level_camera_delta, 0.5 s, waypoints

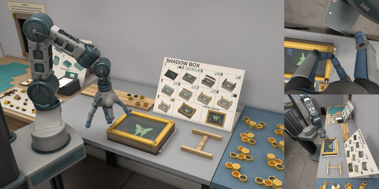R -183 739 1111, 0 100 1, -41 -1 91, 4, tips 0 -11 156, 98 0 156, 0 12 156, -98 0 155. Base. Camera 846, -2 48 88, 100 4 0

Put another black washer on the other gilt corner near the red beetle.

R499508492500498500496t500507496i500500500m500487493r499500500 B500500500
